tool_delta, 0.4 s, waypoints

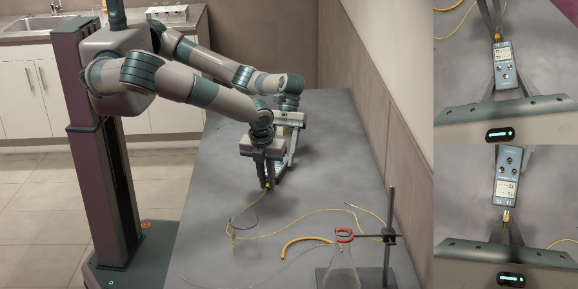R 83 841 1342, 8 98 17, 91 0 -42, 16. L 133 846 1480, -23 82 -52, -91 0 41, 64. Base. Camera 868, -4 46 89, 100 9 0

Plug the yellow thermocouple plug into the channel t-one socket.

R503502500499500499493 L498500502500500500490
